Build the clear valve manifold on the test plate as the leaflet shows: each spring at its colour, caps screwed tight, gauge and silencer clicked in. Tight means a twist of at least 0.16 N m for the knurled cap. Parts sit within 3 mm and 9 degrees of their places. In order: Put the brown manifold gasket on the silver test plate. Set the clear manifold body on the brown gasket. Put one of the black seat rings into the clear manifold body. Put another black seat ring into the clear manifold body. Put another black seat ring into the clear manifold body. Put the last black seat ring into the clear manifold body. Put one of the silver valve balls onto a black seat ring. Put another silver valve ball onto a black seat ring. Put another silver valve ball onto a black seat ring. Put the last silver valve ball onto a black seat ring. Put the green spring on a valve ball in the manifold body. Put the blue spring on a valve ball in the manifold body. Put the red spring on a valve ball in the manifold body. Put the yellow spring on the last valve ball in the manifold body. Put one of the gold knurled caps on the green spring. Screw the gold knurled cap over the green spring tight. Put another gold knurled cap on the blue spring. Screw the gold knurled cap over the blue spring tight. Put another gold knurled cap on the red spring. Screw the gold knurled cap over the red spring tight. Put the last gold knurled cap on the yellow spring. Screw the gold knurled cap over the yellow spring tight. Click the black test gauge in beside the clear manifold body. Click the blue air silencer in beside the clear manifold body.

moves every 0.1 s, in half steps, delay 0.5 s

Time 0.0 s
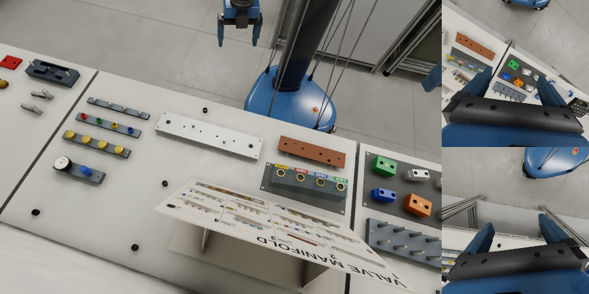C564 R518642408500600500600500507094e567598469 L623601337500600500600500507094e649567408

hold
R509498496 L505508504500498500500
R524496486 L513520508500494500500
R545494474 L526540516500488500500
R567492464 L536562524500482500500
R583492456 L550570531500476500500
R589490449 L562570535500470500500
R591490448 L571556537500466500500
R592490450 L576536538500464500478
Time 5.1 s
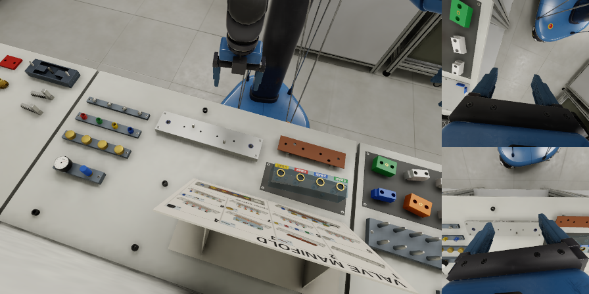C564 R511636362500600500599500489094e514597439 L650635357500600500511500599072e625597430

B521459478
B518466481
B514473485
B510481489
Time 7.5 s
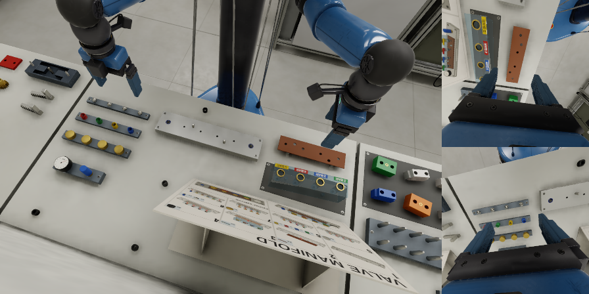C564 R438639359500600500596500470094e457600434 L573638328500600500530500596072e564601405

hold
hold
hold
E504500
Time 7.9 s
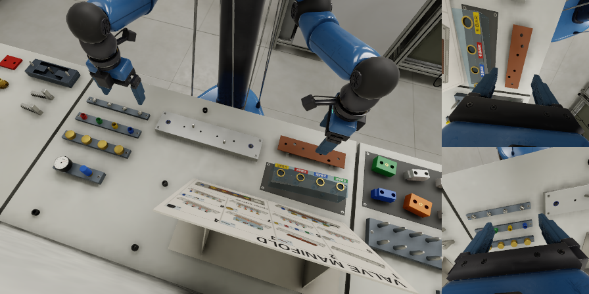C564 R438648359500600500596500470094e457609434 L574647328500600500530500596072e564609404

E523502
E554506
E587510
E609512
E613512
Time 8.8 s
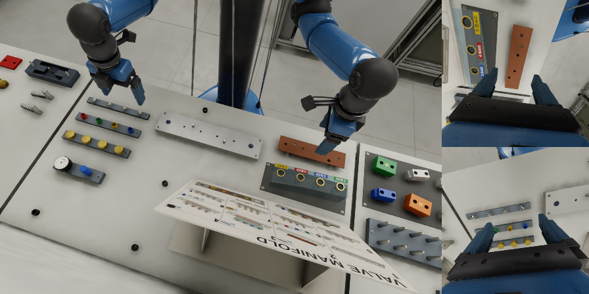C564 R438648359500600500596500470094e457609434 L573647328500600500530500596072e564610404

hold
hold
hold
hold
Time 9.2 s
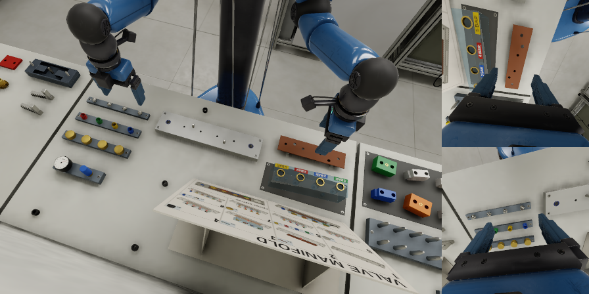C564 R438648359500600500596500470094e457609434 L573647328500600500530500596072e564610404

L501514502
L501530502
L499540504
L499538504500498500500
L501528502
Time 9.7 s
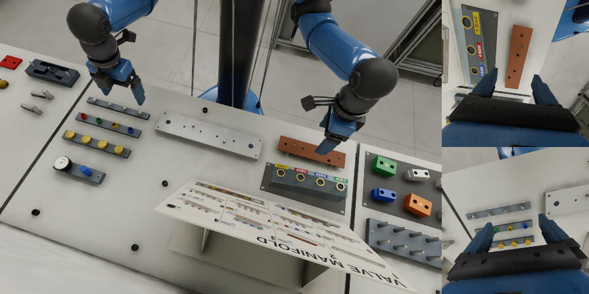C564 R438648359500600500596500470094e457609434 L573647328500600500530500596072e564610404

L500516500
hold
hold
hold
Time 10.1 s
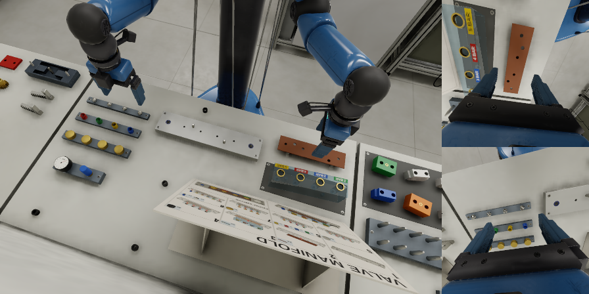C564 R438648359500600500596500470094e457609434 L573654329500600500529500596072e564610406

L500500500
L500502500
L500518500
L502534499
L502542499
L500542500
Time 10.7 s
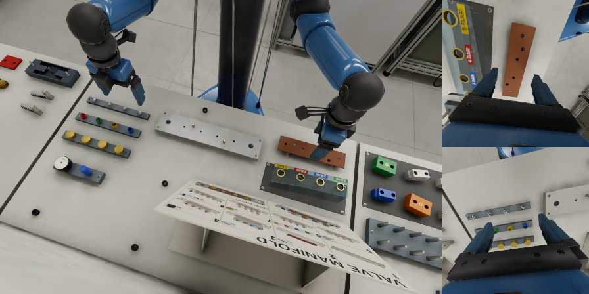C564 R438648359500600500596500470094e457609434 L573657329500600500529500596072e563610407

L501532502
L501518502
L500508500
hold
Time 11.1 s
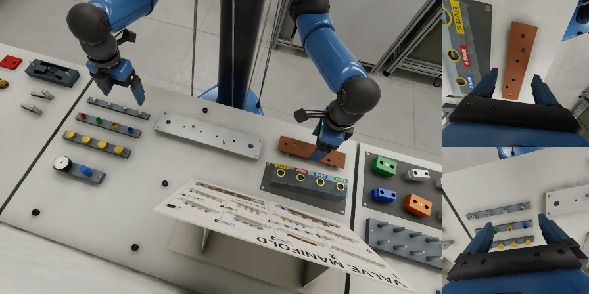C564 R438648359500600500596500470094e457609434 L573661329500600500529500596072e563610407

hold
L500498500500500500460
L500498500500500500460
L500500500500500500460
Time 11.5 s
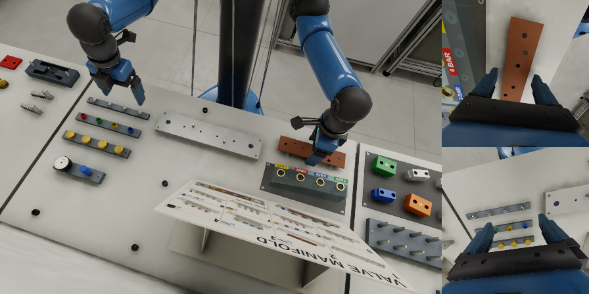C564 R438648359500600500596500470094e457609434 L574668329500600500529500596072e563610408

L500500500500500500460
L501500502498500501460
L501500502500500500490
L500500500500500500490
L499500498500500500490
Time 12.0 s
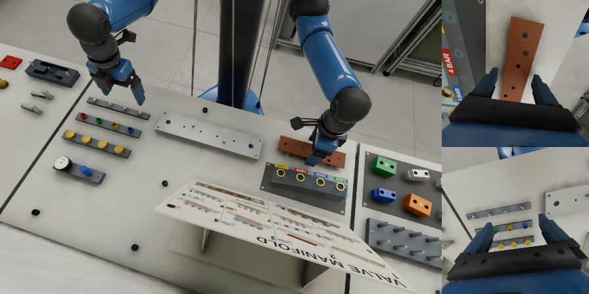C564 R438648359500600500596500470094e457609434 L574668329500600500529500596067e563610408

hold
hold
hold
hold
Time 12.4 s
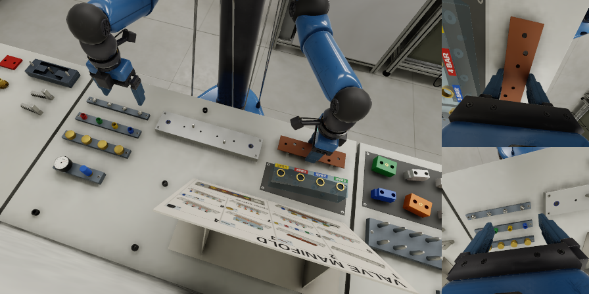C564 R438648359500600500596500470094e457609434 L574668329500600500529500596049e563610408

L499488502
L493478504
L471476509
L446478516
L421478524
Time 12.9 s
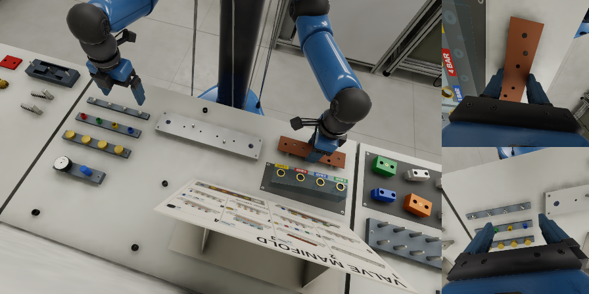C564 R438648359500600500596500470094e457609434 L574668329500600500529500596049e563610408

L404482529
L398484530
L398482530
L398482530
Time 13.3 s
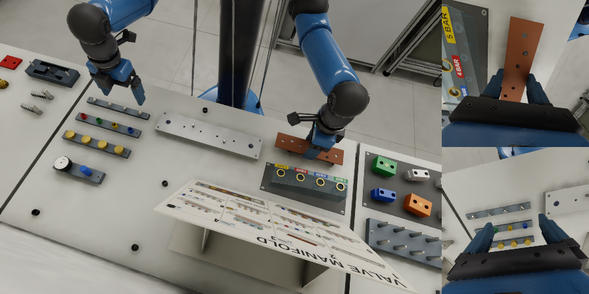C564 R438648359500600500596500470094e457609434 L569664330500600500529500596049e563610409

L398484530
L398484530
L402484529
L412486526
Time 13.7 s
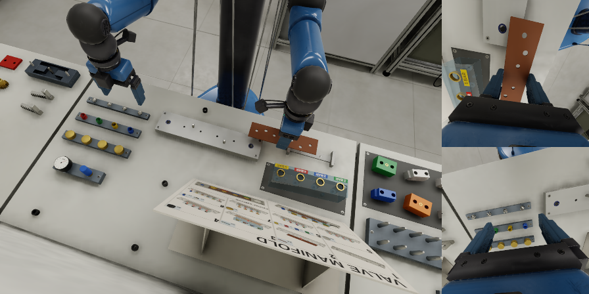C564 R438648359500600500596500470094e457609434 L548660336501600500529500596049e562610414

L425488522
L442492515
L460500512
L477506507
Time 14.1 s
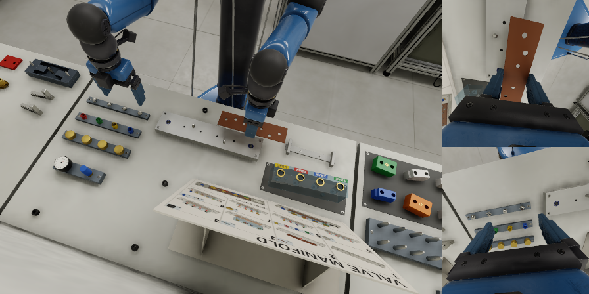C564 R438648359500600500596500470094e457609434 L526656343501600500529500596049e562610414

L492508502
hold
hold
L500500500
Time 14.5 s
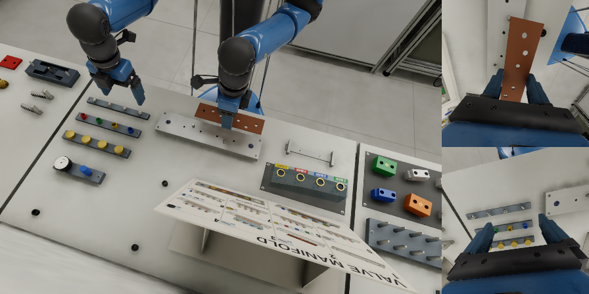C564 R438648359500600500596500470094e457609434 L511654347500600500529500596049e559610410

hold
L498500499
L485504492
L470508482
L455514474500502500500
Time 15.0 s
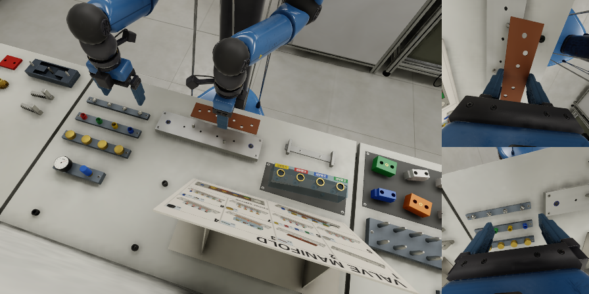C564 R438648359500600500596500470094e457609434 L510656348500600500529500596049e559610410

L448518472
R500500500 L460524479
L480528489
L494526495
L500520500
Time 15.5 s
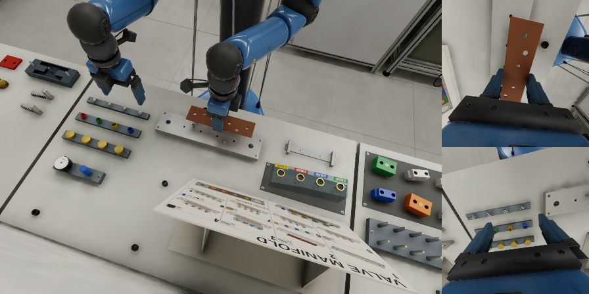C564 R438648359500600500596500470094e457609434 L505657345500600500529500596049e556610407

L502516501
L500512500
L500506500
L500502500
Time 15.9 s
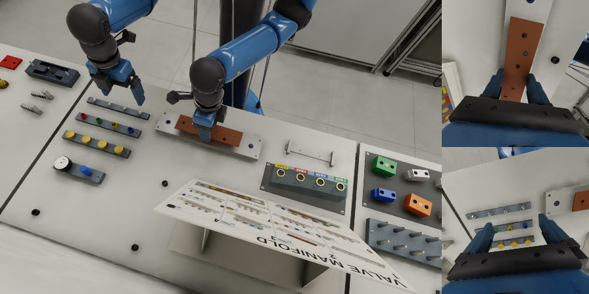C564 R438648359500600500596500470094e457609434 L498663341500600500530500596049e551608401

hold
hold
L500498500500500500515
hold
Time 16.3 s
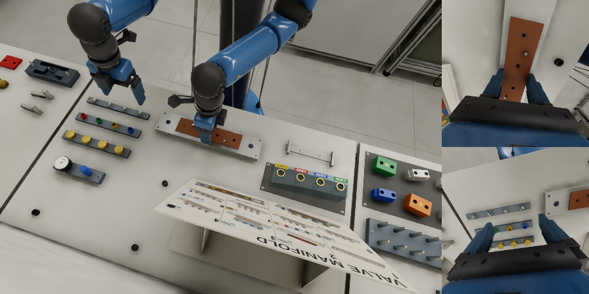C564 R438648359500600500596500470094e457609434 L498666341500600500529500596049e551608401

L500500500
hold
hold
hold
L502488499
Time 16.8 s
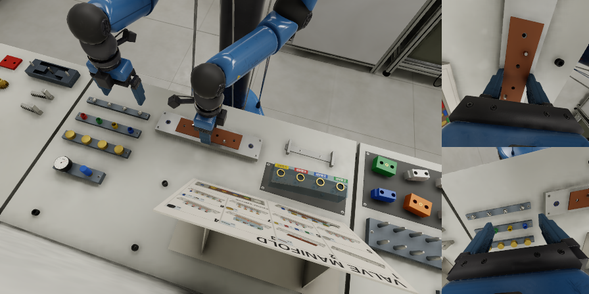C564 R438648359500600500596500470094e457609434 L498666341500600500530500596049e551608401

L507476496
L527474486
L550476472
L571478460
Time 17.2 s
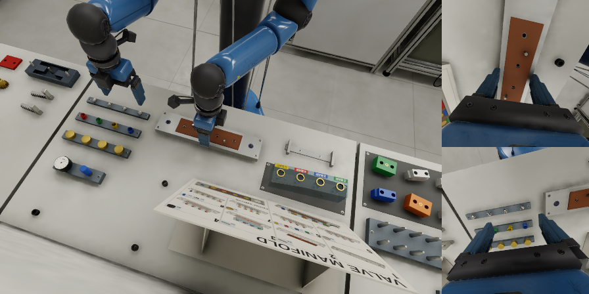C564 R438648359500600500596500470094e457609434 L498666341500600500529500596064e551608401

L585480449500500500512
L591480448
L593480447
L593480447
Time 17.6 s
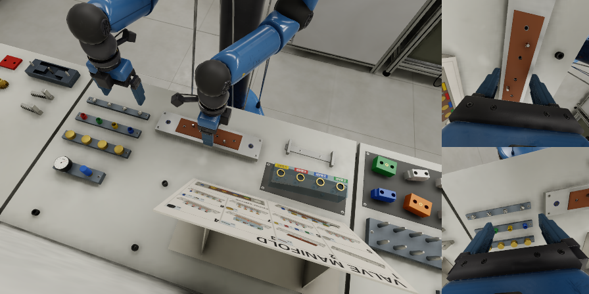C564 R438648359500600500596500470094e457609434 L502662339500600500530500596064e551609401

L590478446
L590478446
L593480447
L593480447
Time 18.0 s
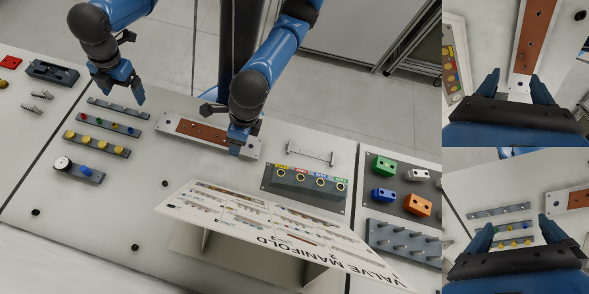C564 R438648359500600500596500470094e457609434 L521657328499600500529500596064e555609400

L589480448
L579484456
L566488463
L548494471
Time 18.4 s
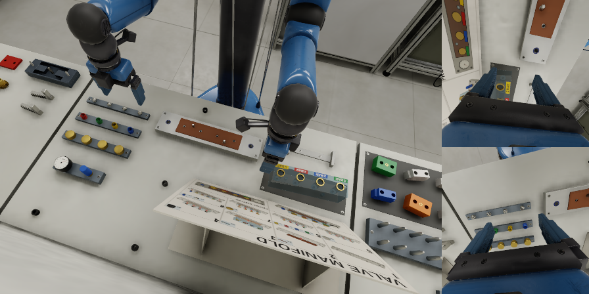C564 R438648359500600500596500470094e457609434 L541653316499600500530500596076e558608394

L532498480
L518504490
L506508498
L500506500
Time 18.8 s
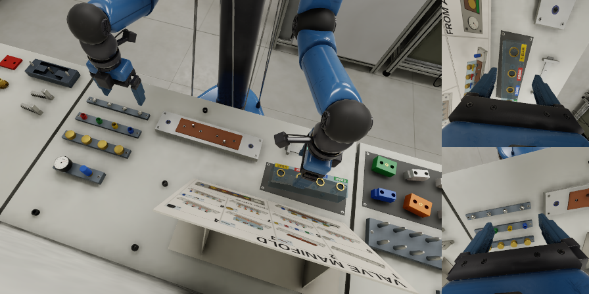C564 R438648359500600500596500470094e457609434 L559649306499600500529500596076e561605385

hold
L500500500
hold
L500502500500498500500
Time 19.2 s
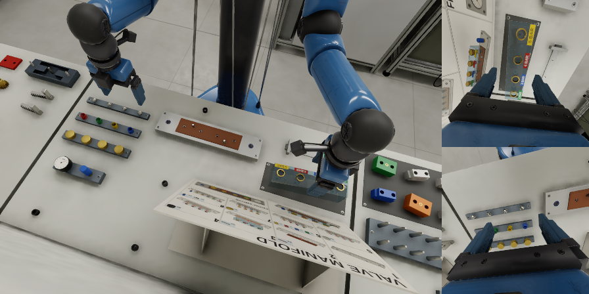C564 R438648359500600500596500470094e457609434 L566650302500600500530500596076e563604381

L499508502500494500500
L499518504500492500500
L499532504500492500500
L499542504500492500500
L499540502
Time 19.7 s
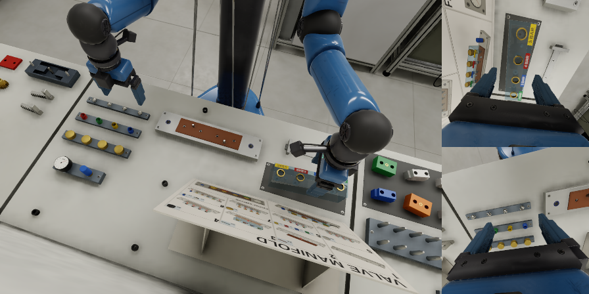C564 R438648359500600500596500470094e457609434 L565650302500600500529500596076e563604381

L501532502
L500522500
L500512500
L500504500
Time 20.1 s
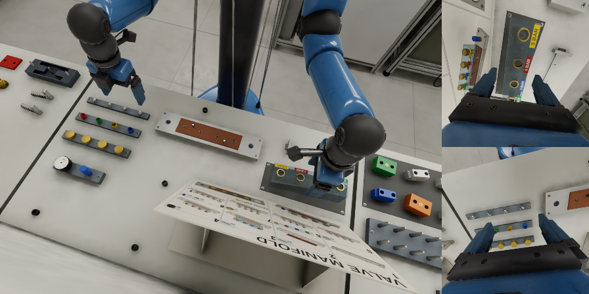C564 R438648359500600500596500470094e457609434 L565656303500600500524500597076e563604382

hold
hold
L500498500498500501460
L500498500498500501460
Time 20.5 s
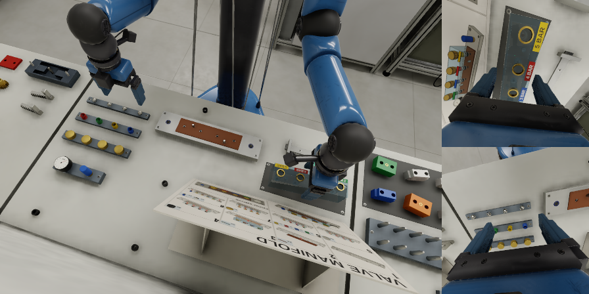C564 R438648359500600500596500470094e457609434 L565662303500600500523500597076e563605383

L500500500500500500460
hold
hold
L500498500500500500460
L500498500500500500460
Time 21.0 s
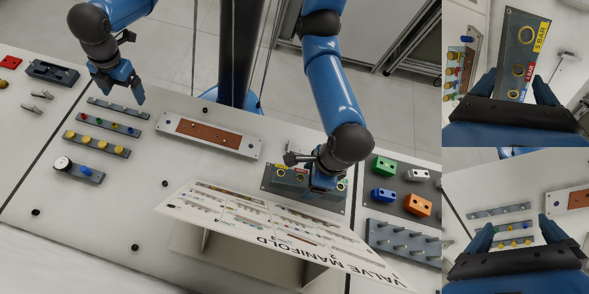C564 R438648359500600500596500470094e457609434 L565663303500600500523500597076e563605383

L500498500500500500490
L500498500500500500490
L500498500500500500490
hold
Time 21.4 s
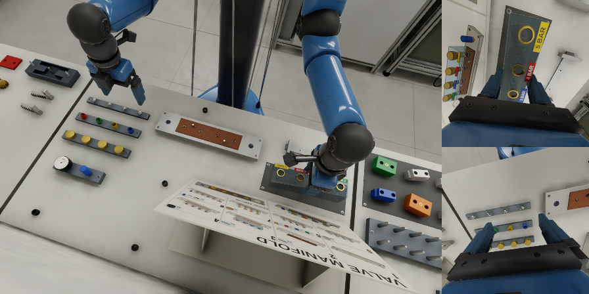C564 R438648359500600500596500470094e457609434 L565663303500600500523500597050e563605383

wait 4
L499482502
L495462504
L478448511
L457444525
L432460539500502500500
L414480549500504500500
L408490555
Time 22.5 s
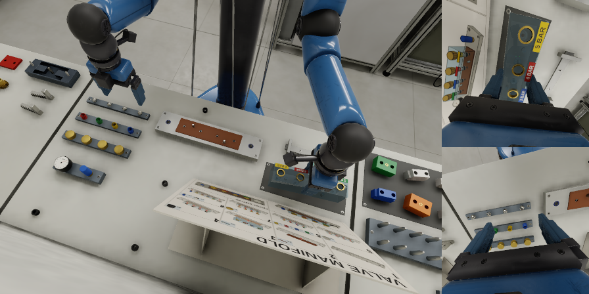C564 R438648359500600500596500470094e457609434 L565662303500600500523500597050e563605383

L407492553500504500500
L407494553
L407496553
L407496553501504502500
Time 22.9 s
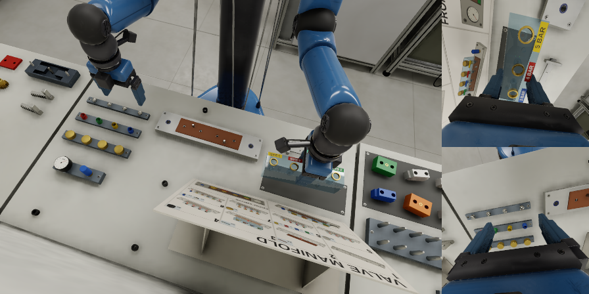C564 R438648359500600500596500470094e457609434 L556652308500600500523500597050e561606387

L407494553
L407494553500502500500
L411494552500504500500
L420494547
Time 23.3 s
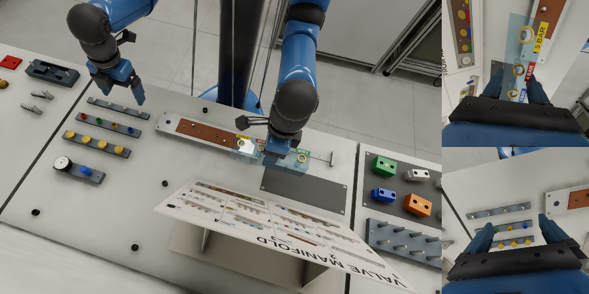C564 R438648359500600500596500470094e457609434 L536651320500600500525500597050e557608395

L432496539501502502500
L448500528
L462502520
L480504510
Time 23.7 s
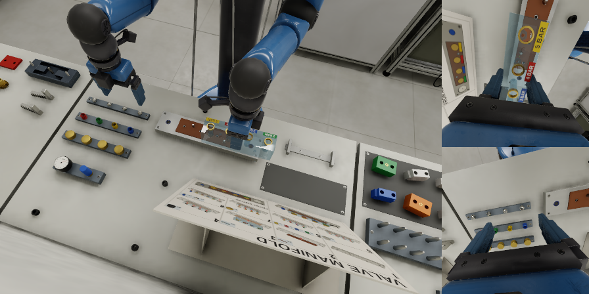C564 R438648359500600500596500470094e457609434 L516651331501600500527500596050e554609399

L493504504
L501502502
hold
hold
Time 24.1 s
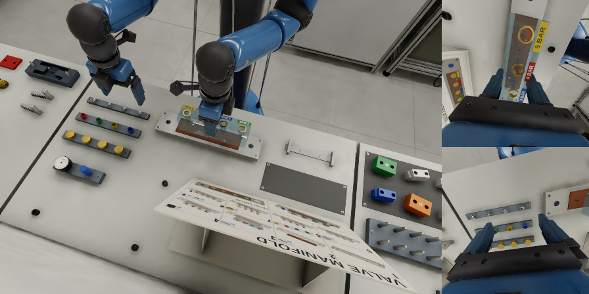C564 R438648359500600500596500470094e457609434 L500651340500600500529500596050e551608400

hold
hold
L498502501
L498510501
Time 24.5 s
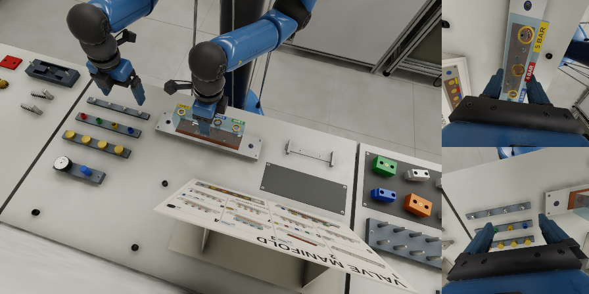C564 R438648359500600500596500470094e457609434 L498653341500600500529500596050e550608400

L501514502
L501512502
L500508500
L500506500
hold
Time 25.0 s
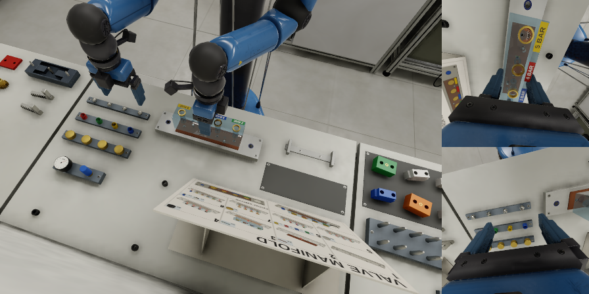C564 R438648359500600500596500470094e457609434 L498653341500600500529500596050e550608400

hold
L501502502500500500514
hold
hold
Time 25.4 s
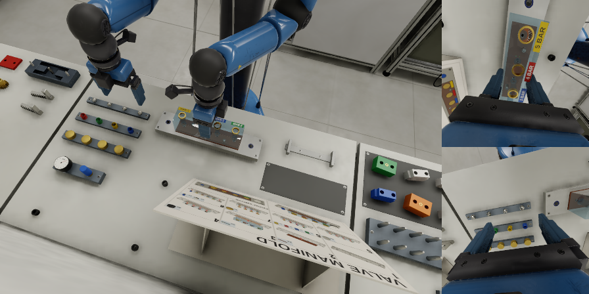C564 R438648359500600500596500470094e457609434 L498657341500600500529500596050e550608401

hold
L500500500
hold
hold
hold
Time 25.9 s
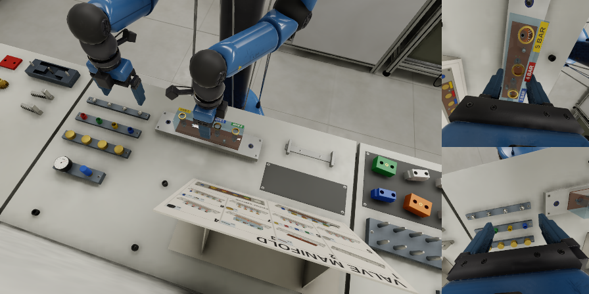C564 R438648359500600500596500470094e457609434 L498657341500600500529500596052e550608401

L500482500
R502500501 L502464499
R515502502 L508454498500502500500
R535508504 L517454495500504500500
R559512508 L543466485500510500500
R578516508500500500460 L570480477499516498500
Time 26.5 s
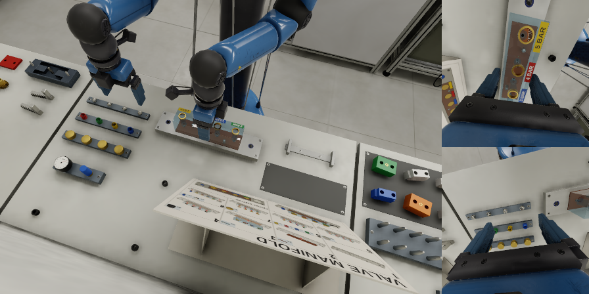C564 R438648359500600500596500470094e457609434 L498658341500600500529500596064e550608401

R590520508500500500460 L592490481499520498500
R597522511500500500460 L603496488500524500500
R600522512 L606500499502524499500
R598522513 L605500508499524498500
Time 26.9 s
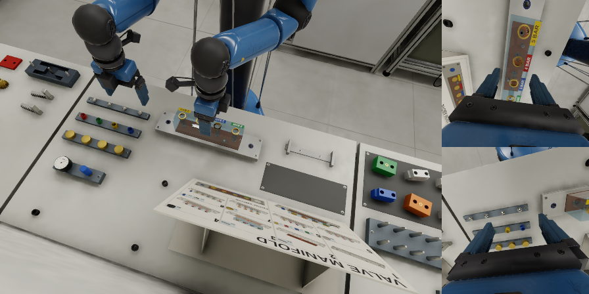C564 R442649360500600500596500470094e457610436 L500649340500600500531501595064e550608400

R595522511499498498460 L605500515499524498500
R593520510499498498466 L606500518499524498500
R582518509 L604500519499526498500
R567518507 L604500519499526498500
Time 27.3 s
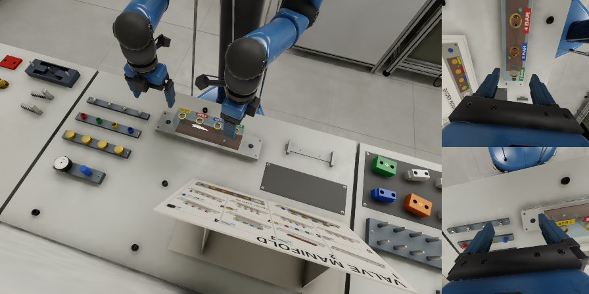C564 R461653362499600500596501470094e460610440 L518646336499600500544501590064e556609404

R549518504 L606500520499524498500
R534514502 L606500520501524498500
R517512501 L604500521501524498500
R504512501 L604498519499524498500
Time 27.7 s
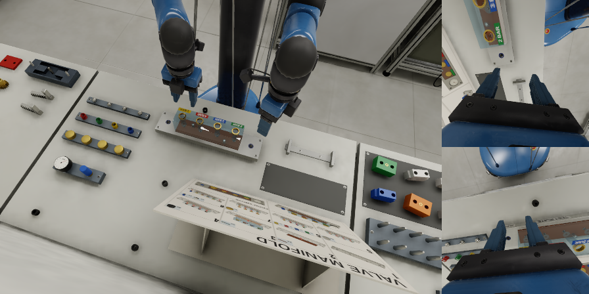C564 R482658364499600500596501471036e461610440 L542646339499600500560501580064e562610413

L606498518499524498500
L606500518501526498500
L606500518501526498500
L604500519499524498500
